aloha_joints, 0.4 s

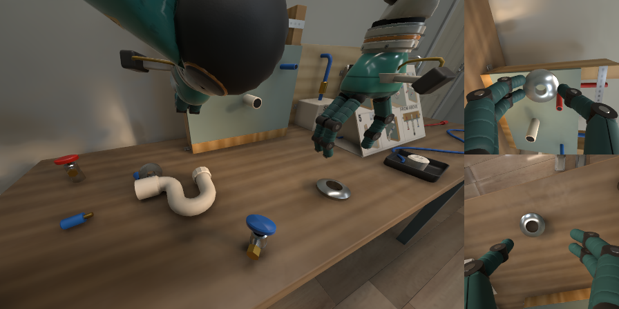R joints 73 80 -67 115 90 -82 -37, 403 -300 133, 1 -1 -100, 2 100 -1, 82, tips 0 -50 146, 12 49 146, -12 48 147. L joints 109 20 -106 104 -155 102 119, 549 -13 239, 97 17 -18, 20 -14 97, 46, tips 0 32 145, 12 -31 147, -12 -32 146. Torso joints 484. Base. Head -14 30. Camera 196 -22 265, 84 -21 -50, -24 -97 0
[1.900, 0.348, -1.857, 1.812, -2.697, 1.773, 2.076, 0.36, 0.000, 0.032, 0.145, 0.012, -0.031, 0.147, -0.012, -0.032, 0.146, 1.267, 1.395, -1.170, 2.014, 1.575, -1.430, -0.643, 0.65, 0.000, -0.050, 0.146, 0.012, 0.049, 0.146, -0.012, 0.048, 0.147, 0.484, 0.000, 0.000, 0.000, -0.244, 0.523]

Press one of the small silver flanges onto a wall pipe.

[2.066, 0.049, -2.072, 1.438, -2.550, 1.622, 2.192, 0.25, 0.000, 0.020, 0.143, 0.012, -0.022, 0.145, -0.012, -0.022, 0.145, 1.265, 1.392, -1.172, 2.012, 1.574, -1.429, -0.643, 0.65, 0.000, -0.050, 0.146, 0.012, 0.049, 0.146, -0.012, 0.049, 0.147, 0.485, 0.000, 0.000, 0.000, -0.244, 0.522]
